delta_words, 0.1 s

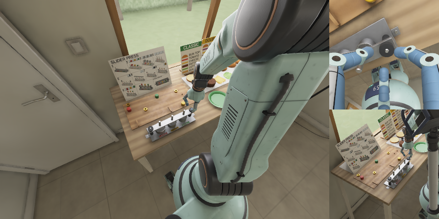R 170 544 413, 0 100 0, 87 0 -49, 39, tips 0 -28 147, 23 14 146, -24 13 146. Base. Head -30 55. Camera 670, 0 82 58, 100 0 0

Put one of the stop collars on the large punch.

R left 28 up 23 away 6 ccw 12t500500500i500500500m500500500 B500500500
